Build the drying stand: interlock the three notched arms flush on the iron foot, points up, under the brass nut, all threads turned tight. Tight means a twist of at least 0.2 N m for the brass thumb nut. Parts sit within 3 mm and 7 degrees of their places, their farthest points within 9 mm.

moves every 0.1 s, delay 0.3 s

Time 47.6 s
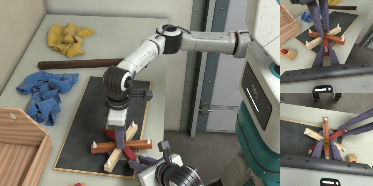C542 R482718434501600500470500405029e520661497 L493723419453557567581500558022e576730344

R500500500500554500500
R500500500500554500500
R500500500501554500500
R500500500501554500500
R500500500500554500500
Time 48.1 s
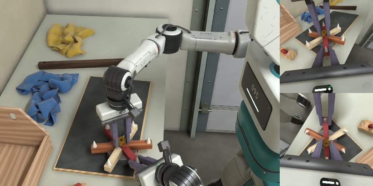C542 R482718434500600500403500477029e520661498 L493723419453557567581500558022e576730344

R500500500500554500500
R500500500500553500500
R500500500500553500500
R500500500500554500500
R500500500500554500500
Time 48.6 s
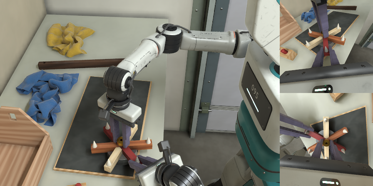C542 R482718434500600500430500572029e520660497 L493723419453557567581500558022e576730344

R500500500501554500500
R500500500501554500500
R500500500500554501500
R500500500501554501500
R500500500501554500500
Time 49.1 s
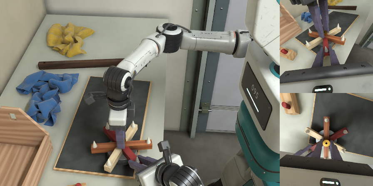C542 R482718434501600500525499597029e521660497 L493723419453558567581500558022e576730344

R500500500500554500500
R500500500500554500500
R500500500500554500500
R500500500500545500500
R500500500500524500500
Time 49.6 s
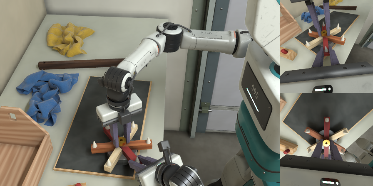C542 R482718434500600501596500528029e521659497 L493723419453557567581500558022e576730344

R500500500500507500500
hold
hold
R500500500500500500510
hold
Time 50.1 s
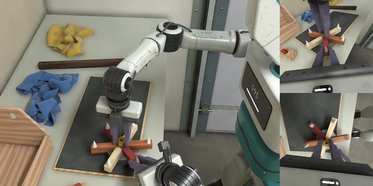C542 R482719434501600501597500476029e521659497 L493723419453557567581500558022e576730344

hold
hold
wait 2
R500500500500491500500
R500500500500470500500
R500500500500453499500
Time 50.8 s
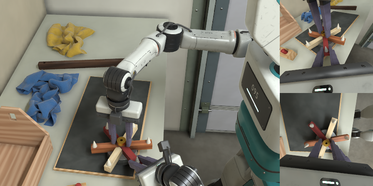C542 R482718434501600501597500476039e521659497 L493723419453557567581500558022e576730344

R500500500500447499500
R500500500500447500500
R500500500500447500500
R499500500500446500500
R499500500499446499500
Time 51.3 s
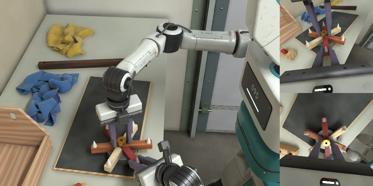C542 R482718434501600501584499554039e521659497 L493723419453557567581500558022e576730344

R500500500500446499500
R500500500500446500500
R500500500499446500500
R500501500499447499500
R500501500500447500500
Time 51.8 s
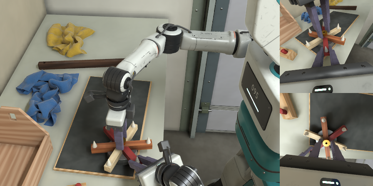C542 R482718434501600501496499600039e521660496 L493723419453557567581500558022e576730344

R500500500500446500500
R500500500500446500500
R500500500500446499500
R499500500500446499500
R499500500500446500500
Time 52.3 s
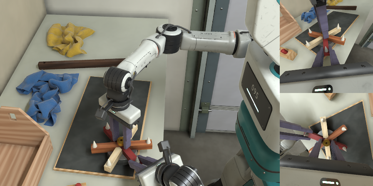C542 R482719434500600501413500549039e520660497 L493723419453557567581500558022e576730344

R500500500500446500500
R500500500500447499500
R500500500500447499500
R500500500500446499500
R500500500500446500500
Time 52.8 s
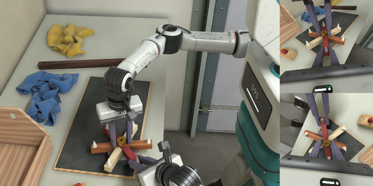C542 R482718434500600501413501450039e520661497 L493723419453557567581500558022e576730344

R500500500499446500500
R500500500500446499500
R500500500500446499500
R500500499500446500500
R500500500500447500500
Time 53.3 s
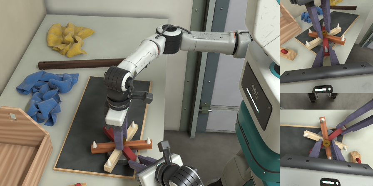C542 R482718434500600501498501400039e520661497 L493723419453558567581500558022e576730344

R500500500500455500500
R500500500500476500500
R500500500500493500500
hold
R500500500500500500483
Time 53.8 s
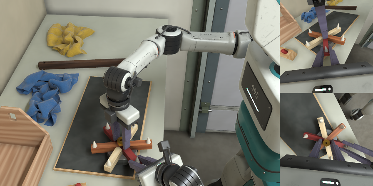C542 R482718434500600500572500431039e520661497 L493723419453557567581500558022e576730344

hold
hold
hold
hold
hold
R500500500500509500500
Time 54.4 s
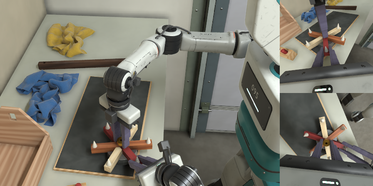C542 R482718434500600500573500431029e520661497 L493723419453558567581500558022e576730344

R500500500500530500490
R500500500500547500500
R500500500500553500500
R500500500500554500500
R500500500500554500500
R500500500501554500500
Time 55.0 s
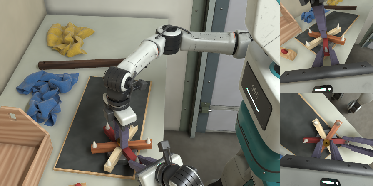C542 R482718434500600500530500405029e520661497 L493723419453557567581500558022e576730344

R500500500501553500500
R500500500500553501500
R500500500500554501500
R500500500500554500500
R500500500500554500500
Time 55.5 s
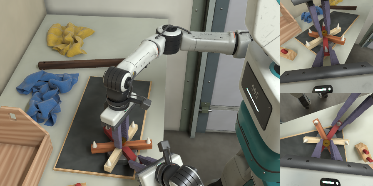C542 R482718434500600501434501425028e520661497 L493723419453558567581500558022e576730344

R500500500501554500500
R500500500501554500500
R500500500500554501500
R500500500500554501500
R500501500500554501500
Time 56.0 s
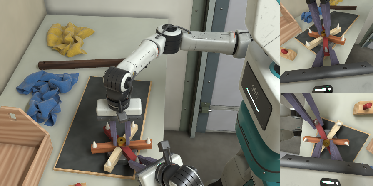C542 R482719434501600501402501518028e520661496 L493723419453558567581500558022e576730344

R500501500501554501500
R500500500501553500500
R500500500501553500500
R500500500501554500500
R500500500501554501500
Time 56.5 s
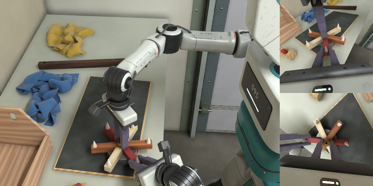C542 R482719434501600501465500594028e520660497 L493723419453558567581500558022e576730344

R500500500501554501500
R500500500500554500500
R500500500500554500500
R500500500500554500500
R500500500500554500500
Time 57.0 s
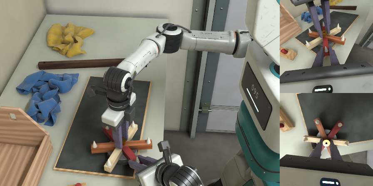C542 R482719434500600501553499585028e521660497 L493723419453558567581500558022e576730344

R500500500501554500500
R500500500501545500500
R500500500500524500500
hold
R500500500500501500500
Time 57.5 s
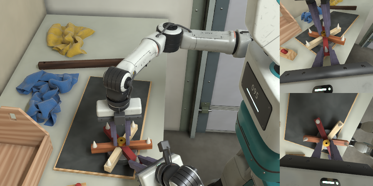C542 R482719434501600501599499489028e521659497 L493723419453557567581500558022e576730344

hold
hold
R500500500500500500510
hold
hold
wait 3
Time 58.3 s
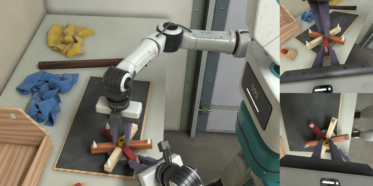C542 R482719434501600501597499476028e521659497 L493723419453557567581500558022e576730344

R500500500500491500500
R500500500500470500500
R500501500500453500500
R500501499499447500500
R500500500499447500500
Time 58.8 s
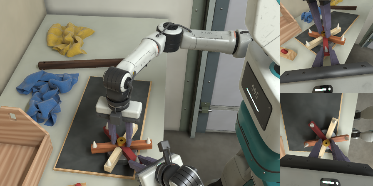C542 R482719434501600501599499488038e521659497 L493723419453557567581500558022e576730344

R499500500500447500500
R500500500500446500500
R500500500500446499500
R500500501500446499500
R500500500499446500500
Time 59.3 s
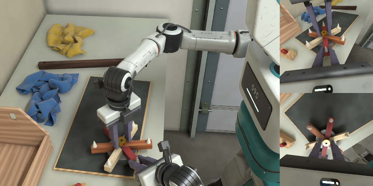C542 R482719433501600500563499577038e521660497 L493723419453558567581500558022e576730344

R500500500499446500500
R500500500500446500500
R500500499500447500500
R500500500499447499500
R500501500499446499500
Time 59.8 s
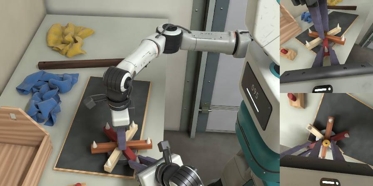C542 R482719434501600501466500594038e520660497 L493723419453558567581500558022e576730344

R499501500500446500500
R499500500500446500500
R500500500500446500500
R500500500500446499500
R500500500500447499500
